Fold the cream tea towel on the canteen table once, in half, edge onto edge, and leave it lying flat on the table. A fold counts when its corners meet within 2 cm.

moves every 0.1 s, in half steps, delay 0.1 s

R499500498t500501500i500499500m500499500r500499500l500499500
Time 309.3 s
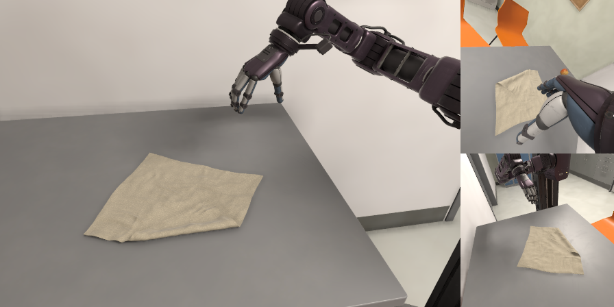C534 R519593441500600500413500451081t513490603i518589604m503590605r489590602l476588586e589579484

R495502495500504500500t500512501i500488501m500488500r500488500l500491504
R484504494500510500500t500511501i500486501
R473508491500516500500t500514500i500487500m500488500r500489500l500493504e478500493
R463512487500522500500t500512500i500489500m500488500r500489500l501486503e471502491
R455514485500528500500t500513500i500488500m500488500r500488500l501482502e464500489
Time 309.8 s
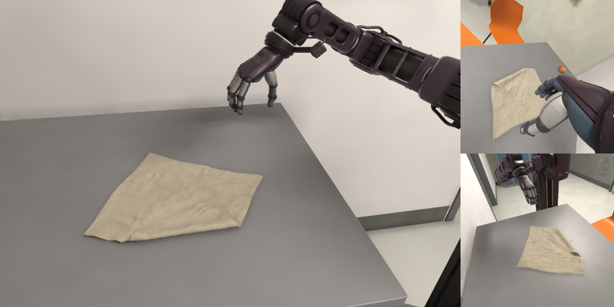C534 R516594440500600500409500458058t513504604i518573605m503576605r490577602l476579590e587579484

R453516485500530500500t500513500i500488500m500488500r500488500e462496487
R450516484501530502500t500512500i500488500m500488500r500488500l500490500e462490487
R450516484501530502500t500510500i500488500m500488500r500488500l500489500e461488485
R448518484502532501500t500509500i500488500m500488500r500487500l500490500e456484481
R448516484500532500500t500510500i500494500m500494500r500494500l500494500e455482479
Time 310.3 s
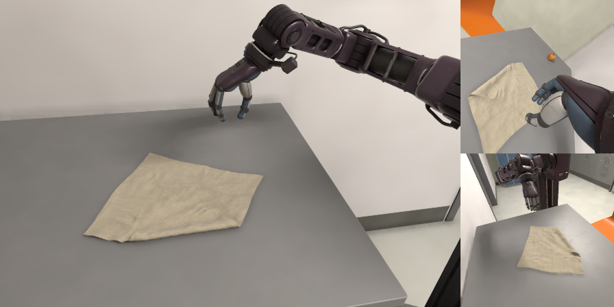C534 R503598437500600500402500483022t513521605i518555606m503557606r489557602l477556592e578577481

R452516483500530500500t500503500i500496500m500494500r500494500l500497500
R457514486500528500500t500504500
R466512488501522502500t500504499i500496499m500498499
R473508491501518502500t501514495i500492497m500496498
R484504494t500501500i500500499m500499500
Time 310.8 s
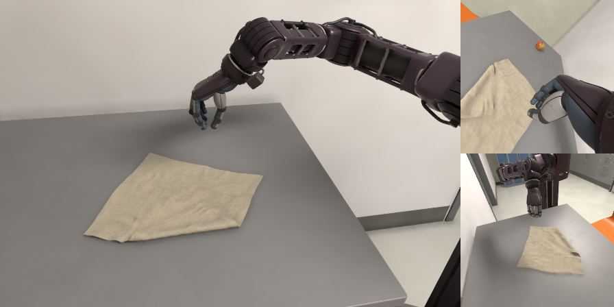C534 R492602434500600500400500506006t513530604i518547605m503549605r489550603l477551592e568571476

Ri500503501
R499500498500502500500
Rt500498501
hold
R502500499
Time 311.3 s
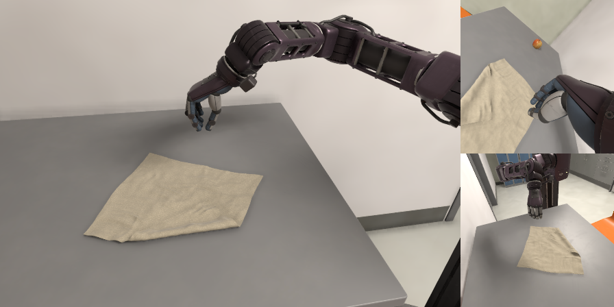C534 R491603434500600500401500510006t512530604i518549605m503548605r489549603l477551592e565570474

R502508499e502510501
R501520498e502524501
R501534498e500538500
R501546498e500548500
R502556499e502552501
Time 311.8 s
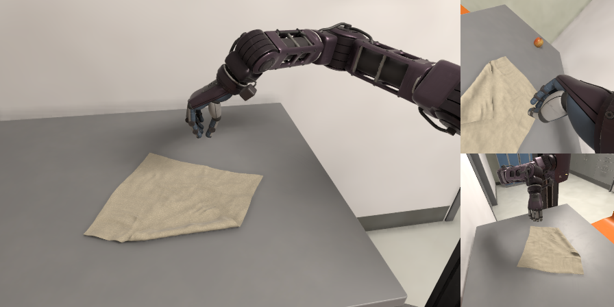C534 R491608434500600500401500510006t512530605i518549606m503548605r489549603l477551592e566574475

R500558500e502552501
R499552498e501550502
R501548498e500550500
R501546498e501550502
R502546499e502550501
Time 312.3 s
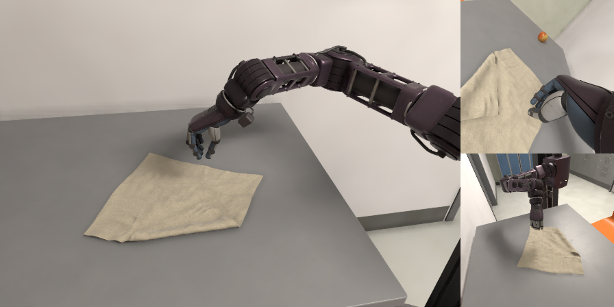C534 R491622434500600500401500510006t512530605i518549606m503548605r489549603l477551592e566586475

R500546500e500548500
R501548498e500548500
R501546498e500548500
R501540498e500548500
R500526500e500540500
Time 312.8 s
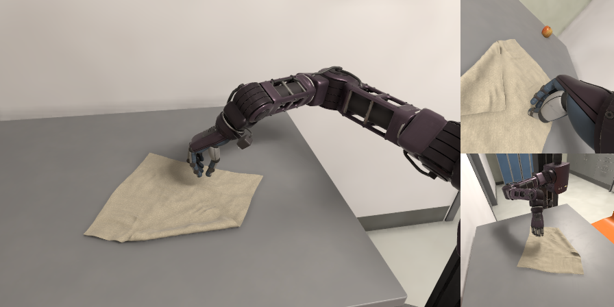C534 R491634434500600500401500510006t512530605i518549606m503548605r489549603l477551592e566598475

R500512500
R501502498
hold
hold
hold
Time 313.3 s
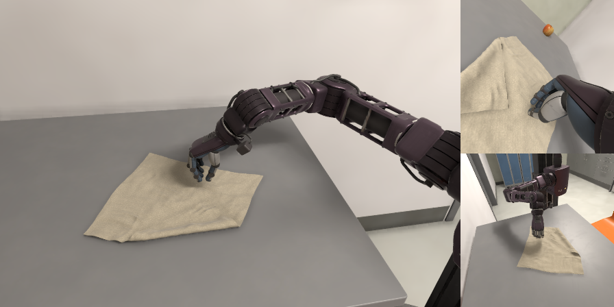C534 R491636434500600500401500510006t513530605i518549606m503548605r489549603l477551592e565603475

R500508500i500499500r500499500l500499500
R500520500
R502530499
R501530498
R501524498
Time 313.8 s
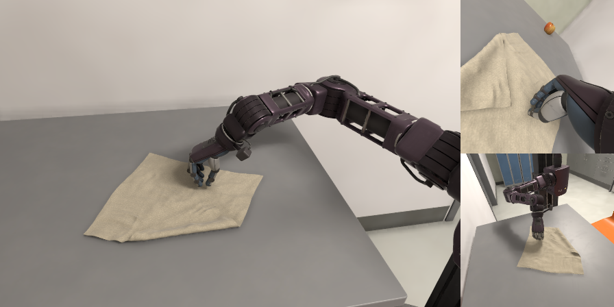C534 R491641434500600500401500510006t513530605i518548606m503548605r489548603l477550592e566604475

R501516498
R502510499
R500506500
R500504500
hold
R500504500
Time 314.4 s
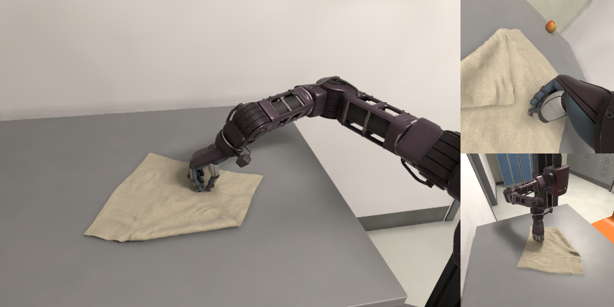C534 R491644434500600500400500510005t513530605i518548605m503548605r489548602l477550592e566605475

Rt500501500
hold
Ri500501500
hold
R499500498
R501496498
R503494495
R507494486
R510496477
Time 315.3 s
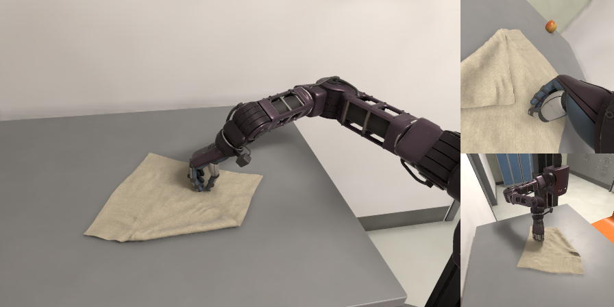C534 R491643433500600500401500510005t513531605i518548605m503548605r489548602l477550592e566605475

R514498465
R516498457
R516498448
R515500447
R515500445
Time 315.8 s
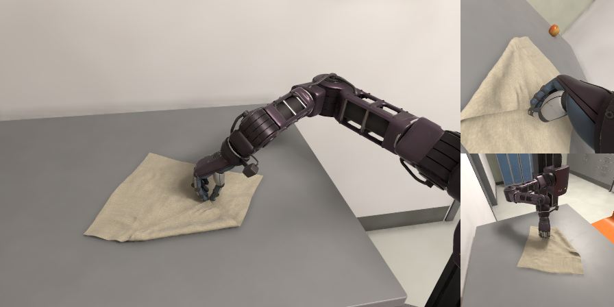C534 R494643423500600500401500510005t513531605i518548605m503548605r489548602l477550592e563602473

R516500442e475464475
R516498442e475454474
R516496444e476448471
R516500444e475452467
R516500442e473450461
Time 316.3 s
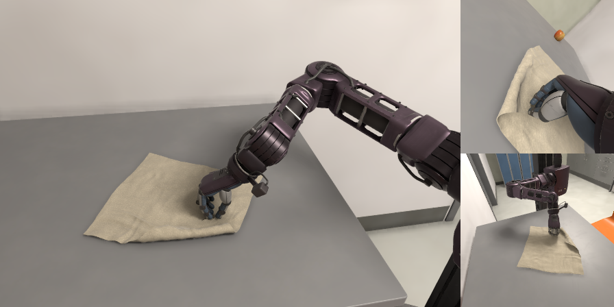C534 R498643409500600500401500510005t513531605i518548605m503548605r489548602l477550592e557592467

R516500442e474450457
R516498442e476452455
R516498444e477454450
R516496444e478456448
R516496444e480460445
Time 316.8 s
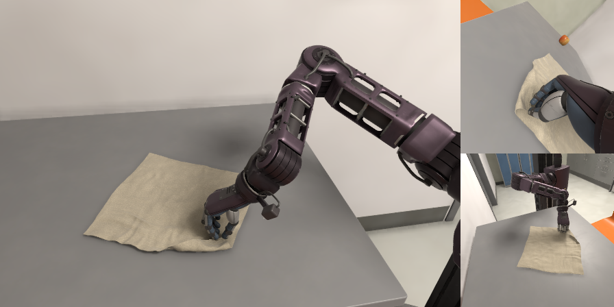C534 R502643395500600500401500510005t513531605i518548605m503548605r489548602l477550592e550580455

R516498442
R516500442e481470443
R516502444e486466438
R516498444e488468439
R516492448
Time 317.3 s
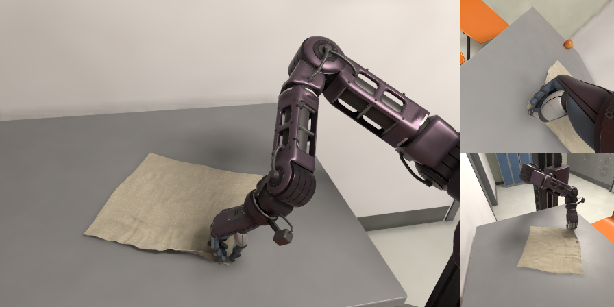C534 R505643381500600500401500510005t513531605i518548605m503548605r489548602l477550592e545570440

R511476464
R506460482
R500452506
R494456526
R491466544
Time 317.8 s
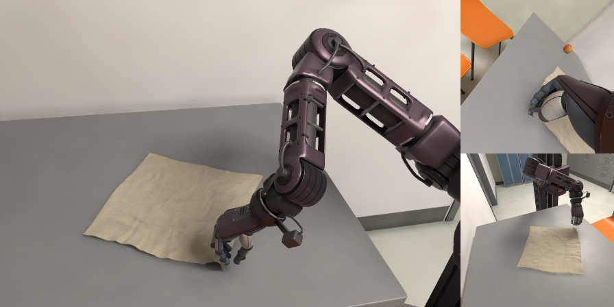C534 R507635377500600500401500510005t513531605i518548605m503548605r489548602l477550592e546565434

R488476549
R489484546
R491490537
R494494524
hold
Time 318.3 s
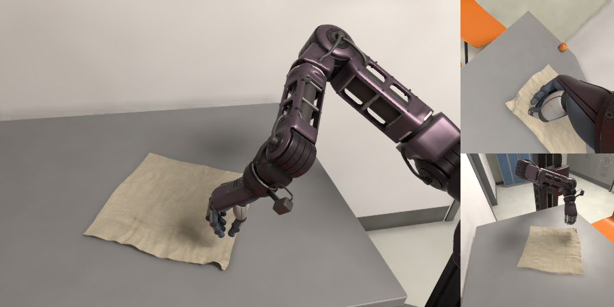C534 R504630387500600500401500510005t513531605i518548605m503548605r489548602l477550592e550566446

hold
hold
hold
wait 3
R491498515t500493500i500506500m500506500r500506500l500506500
R478496535501502502500
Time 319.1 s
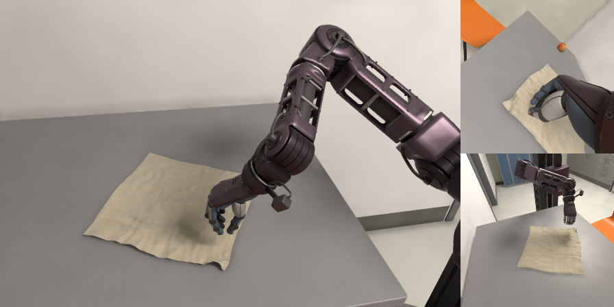C534 R503630388500600500400500510005t513531605i518549605m503548605r489549603l477550592e551567447

R465492555501504502500l500505500
R455490565500504500500
R447492576500504500500
R443494583500506500500
R444494585502506501500
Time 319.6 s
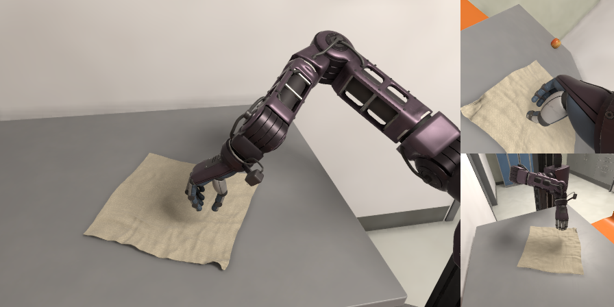C534 R494629402500600500401500513017t513524605i518554605m503554605r489554603l477556592e554572455

R444496585502506501500e507534527
R442498585501506502500
R442504585500508500500
R441508583
R443510583502506501500
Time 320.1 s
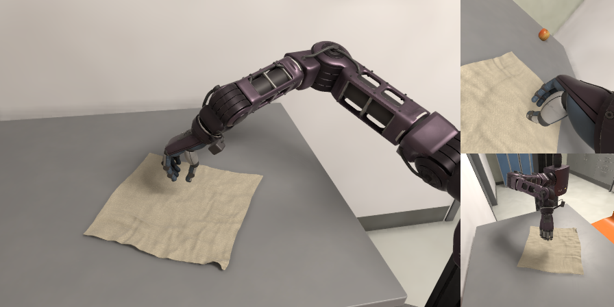C534 R478629426501600500402501519017t513524605i518554605m503554605r489554603l477556592e556579462

R442516585501506502500
R443520583501508502500
R444526581
R449528573502506501500
R455530565
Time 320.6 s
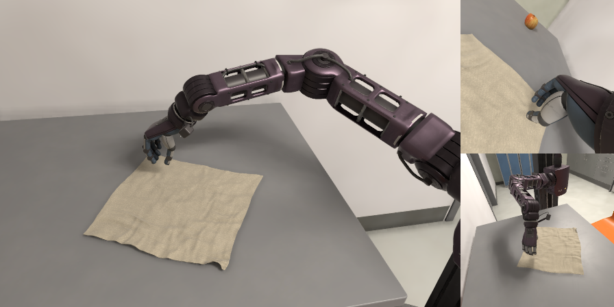C534 R463634447500600500403500523017t513524605i518554605m503554605r489554603l477556592e552583459

R462528553501504502500
R473524538
R480518528501502502500
R489508515
hold
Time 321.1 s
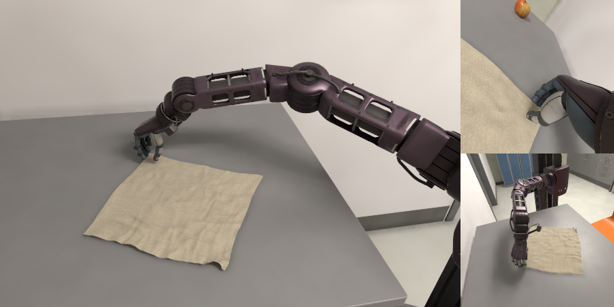C534 R455640458500600500403500526017t513524605i518554605m503554605r489554603l477556592e545588453

hold
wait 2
Rt500501500i500499500
R502504499500502500500
R502512501
R502514501
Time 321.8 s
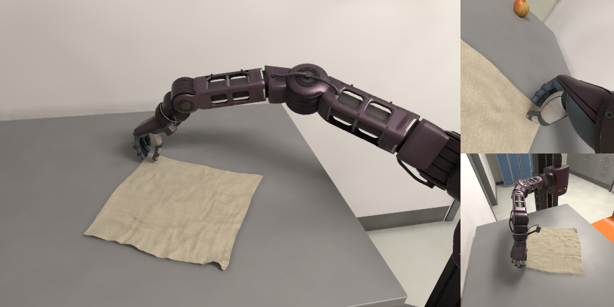C534 R455641459500600500404500526017t513525605i518554605m503554605r489554603l477556592e545589452

R504514501
R504510499
R504508499
R502508499
hold
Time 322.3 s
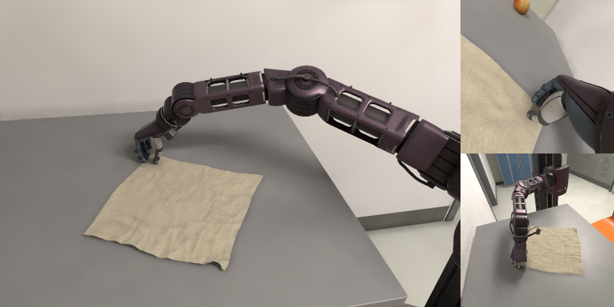C534 R455644459499600500404499527016t513525605i518553605m503554605r489554603l477556592e545590452

Rt500499500
hold
Ri500501500
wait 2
Rt500504500i500496500m500495500r500494500l500494500
hold
Rt500505500i500496500r500494500l500494500
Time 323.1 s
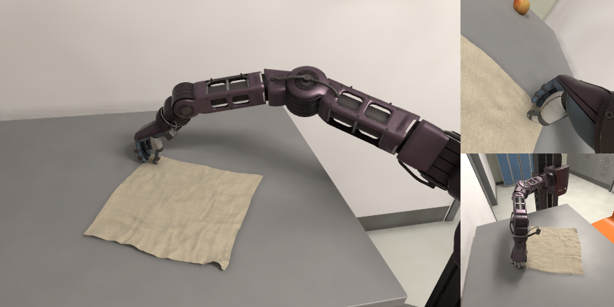C534 R455644459499600500404499527013t512526604i518552605m503551605r489552603l476553592e544590452

Rt500505500i500496500m500496500r500494499l500494500
Rt500505500i500496500m500496500r500494500l500494500
Rt500505500i500496500m500496500r500494500l501494500
Rt500505500i500495500m500496500r500495500l501494499
Rt500506500i500495500m500496500r500495500l501495499
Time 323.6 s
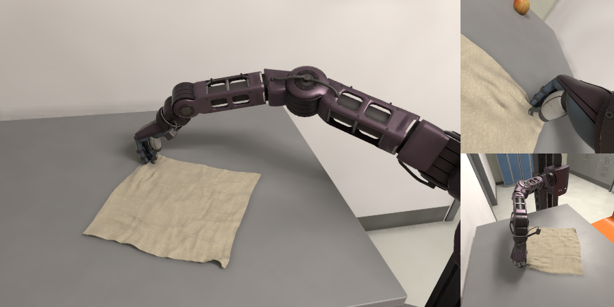C534 R455644459499600500404499527001t512532605i518546605m503545605r489542603l477544592e544590452

Rt501506499i500495499m500495500
Rt500502499i500494498m500495500
Rt501505498i500497499m500498499
Rt501512497i499495499m500499499
Rt502518494i499492497m500498498
Rt502521493i499490496m501496498
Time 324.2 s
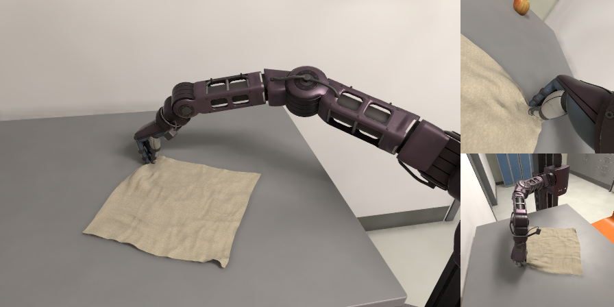C534 R455644459499600500404499527000t512532605i518544606m503543605r489538603l477540591e544590452

R502504501
R504496501
R506482498
R511466495
R519450493
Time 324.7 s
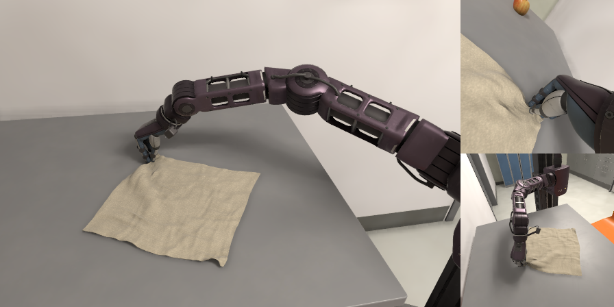C534 R455642459500600500404500527000t511535605i519543606m504544606r489538603l477540591e545589453

R529442492501500498500
R535442491
R540446488500500500500
R542452487
R539460490
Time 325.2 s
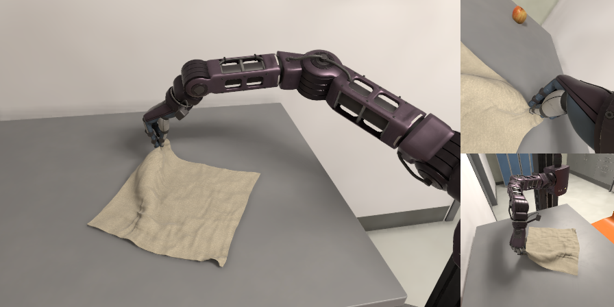C534 R463628457500600500404500527000t511535605i519543606m504544606r489538603l477540591e552583459

R527474493
R515488494
R505496497
hold
hold
R519486493
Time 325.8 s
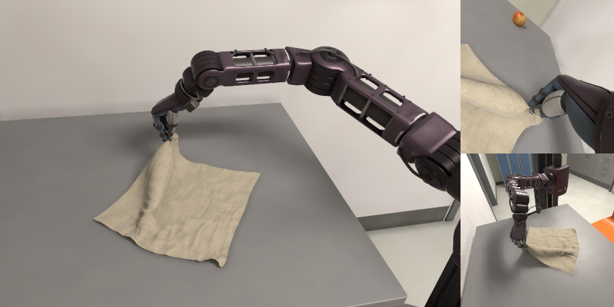C534 R467624456500600500404500527000t511535605i519543606m504544606r489538603l477540591e556583464

R539474490
R559464487
R569462486e539530539
R568470484e534534535
R562482484e528534528
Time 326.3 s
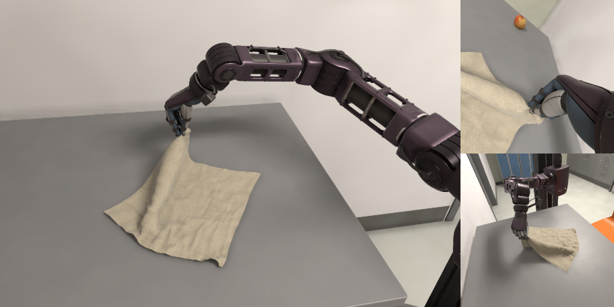C534 R475619454500600500404500527000t511535605i519543606m504544606r489538603l477540591e563587470

R558490483e531514523
R561498480e543488524
R570508482e562450523
R574522483e573432520
R577540484e573430512
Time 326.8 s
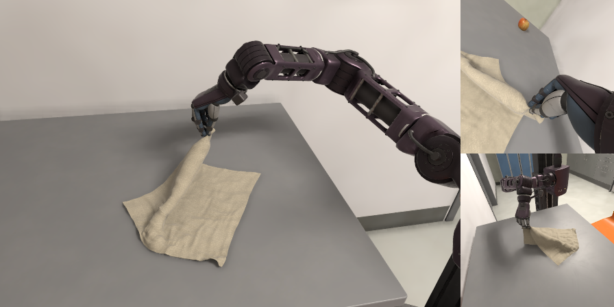C534 R492616449499600501404499527000t511535605i519543606m504544606r489538603l477540591e573587477

R570552484e560450507
R558556485
R545552488
R535546491499498498500
R525534492
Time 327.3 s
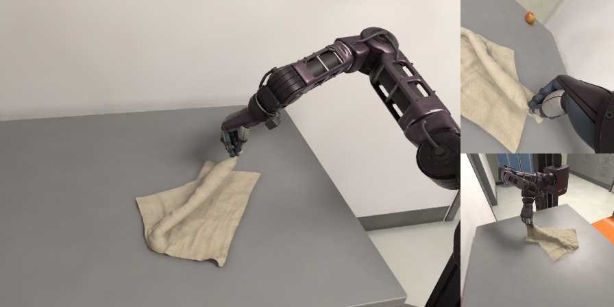C534 R508628446500600500404500527000t511535605i519543606m504544606r489538603l477540591e586576479

R511516495
hold
hold
hold
R499500498
R501506498
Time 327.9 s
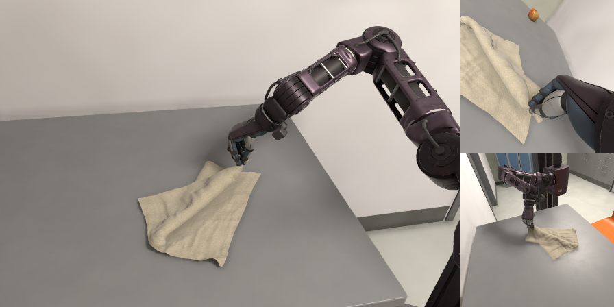C534 R512633445500600500403500526000t511535605i519543606m504544606r489538603l477540591e588576479

R508516498
R512524497
R514528496499502502500
R512528497
R510524497
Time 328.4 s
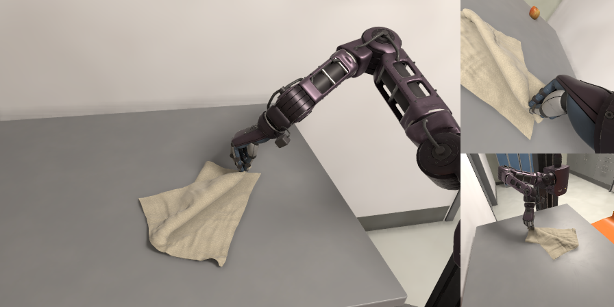C534 R514638445500600500404500527000t511535605i519543606m504544606r489538603l477540591e588576480

R507516496
hold
R501502498
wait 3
Rt502512495i498496498m500498498r500504500l499504501
Rt502499498i499506500m499506499r499511500l498511501
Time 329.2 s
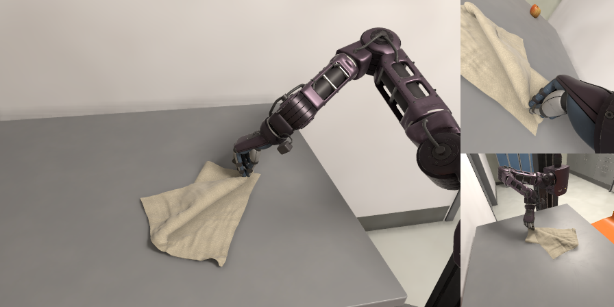C534 R515641445499600500404500527000t511535605i519543606m504544606r489538603l477540591e588577480

Rt501489499i499514500m499511499r499517500l499515501
Rt501486500i499514500m500512500r500513500l500515500
Ri499509500r501508500l501509499
Rt500495500m500503500r501504500
Rl501502500
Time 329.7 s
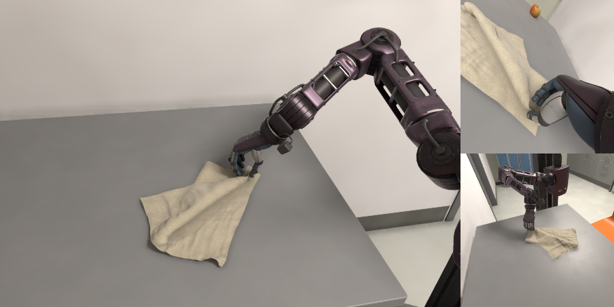C534 R515641445500600500404500527021t512523604i517557606m503556605r489555602l476557592e588577480

hold
R503504497i501499500
R507508496501500498500
R517510494
R527508491
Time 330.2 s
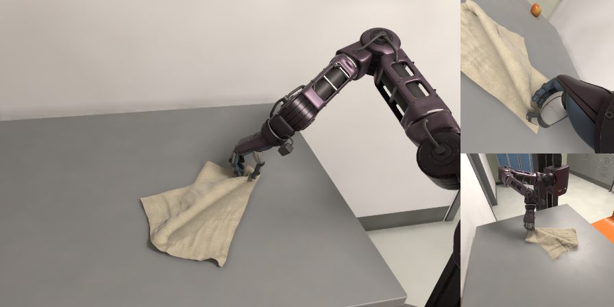C534 R516642444500600500404500527022t513522604i518556605m503557605r490557603l477559592e588577480

R538506488
R544502487
R544492487
R538478488
R525464492
